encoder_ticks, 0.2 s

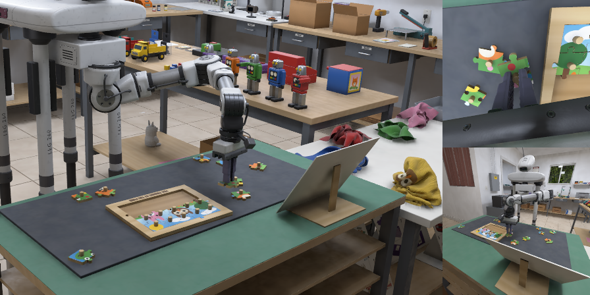R joints -54 104 93 100 76 84 -45, 755 31 81, 1 0 -100, 0 -100 0, 10. Torso joints 619. Base. Camera 1732 -1289 750, -57 75 -33, 78 62 5
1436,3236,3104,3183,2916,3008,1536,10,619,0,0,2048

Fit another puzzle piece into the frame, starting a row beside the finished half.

1484,3222,3081,3240,2927,3023,1666,0,619,0,0,2048
